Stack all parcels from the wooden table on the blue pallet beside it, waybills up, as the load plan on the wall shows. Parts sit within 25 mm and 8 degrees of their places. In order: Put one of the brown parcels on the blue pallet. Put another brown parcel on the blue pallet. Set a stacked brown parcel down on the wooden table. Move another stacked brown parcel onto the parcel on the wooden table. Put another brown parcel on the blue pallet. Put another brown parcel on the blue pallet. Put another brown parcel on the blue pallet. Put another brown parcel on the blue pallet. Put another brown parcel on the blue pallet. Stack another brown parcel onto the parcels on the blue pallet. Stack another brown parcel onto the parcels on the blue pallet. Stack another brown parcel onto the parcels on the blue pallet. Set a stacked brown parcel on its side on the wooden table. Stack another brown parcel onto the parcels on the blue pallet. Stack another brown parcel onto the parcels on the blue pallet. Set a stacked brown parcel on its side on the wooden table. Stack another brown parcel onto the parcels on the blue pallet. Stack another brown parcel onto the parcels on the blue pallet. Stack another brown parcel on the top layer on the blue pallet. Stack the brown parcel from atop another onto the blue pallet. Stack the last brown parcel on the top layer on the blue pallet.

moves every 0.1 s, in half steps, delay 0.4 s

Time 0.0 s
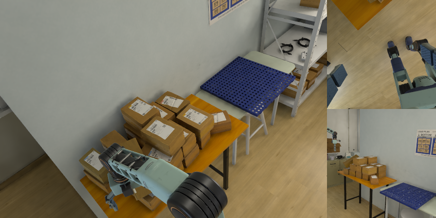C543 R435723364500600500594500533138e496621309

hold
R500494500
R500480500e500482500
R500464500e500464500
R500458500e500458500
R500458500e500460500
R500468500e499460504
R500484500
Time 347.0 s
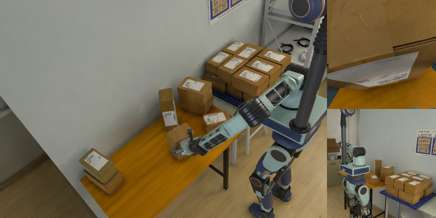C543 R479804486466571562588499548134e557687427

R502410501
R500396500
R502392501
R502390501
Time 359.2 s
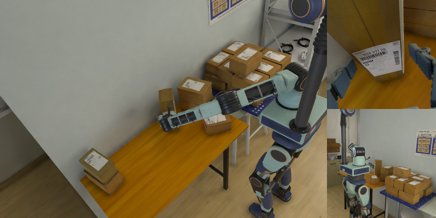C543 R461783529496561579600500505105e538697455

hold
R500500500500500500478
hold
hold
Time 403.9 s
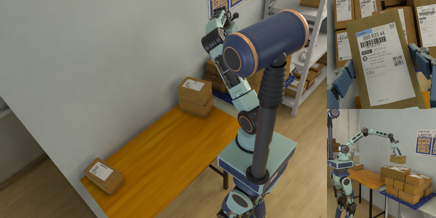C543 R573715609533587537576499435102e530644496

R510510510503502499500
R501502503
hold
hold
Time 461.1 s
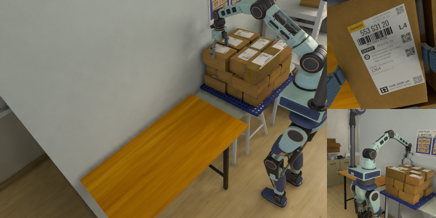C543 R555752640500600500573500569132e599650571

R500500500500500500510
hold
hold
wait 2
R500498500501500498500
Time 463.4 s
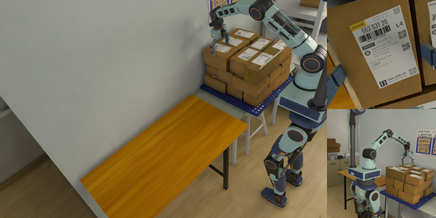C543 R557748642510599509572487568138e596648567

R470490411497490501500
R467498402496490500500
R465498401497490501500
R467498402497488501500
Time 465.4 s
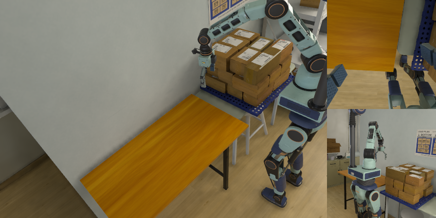C543 R524737549502600504544496590138e599628525

R469498413497490501500
R478498434496492502500
R485498454
R493500480497498501500
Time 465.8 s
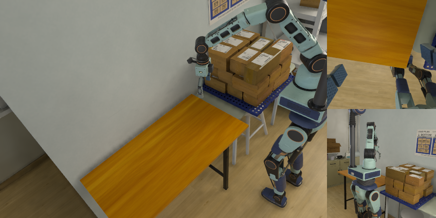C543 R516736525501600502535498594138e596630517

R497500494
hold
hold
hold
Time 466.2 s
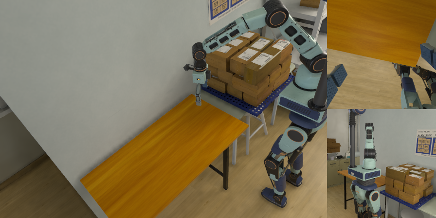C543 R513736514500600501531500595138e594631514

hold
hold
hold
hold
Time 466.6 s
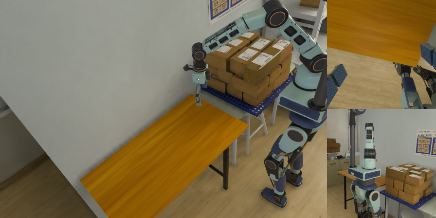C543 R513736514500600500531500595138e594632514

hold
hold
hold
hold
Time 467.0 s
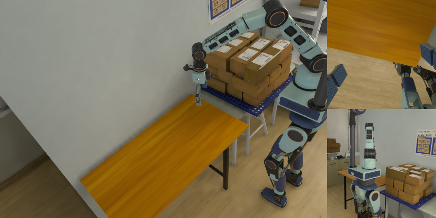C543 R513736514500600500531500595138e594632514

hold
hold
hold
hold
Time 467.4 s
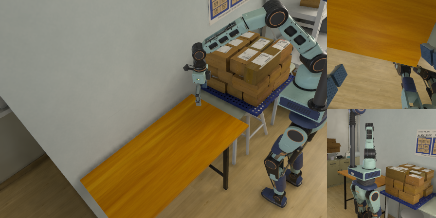C543 R513736514500600500531500595138e594632514

done
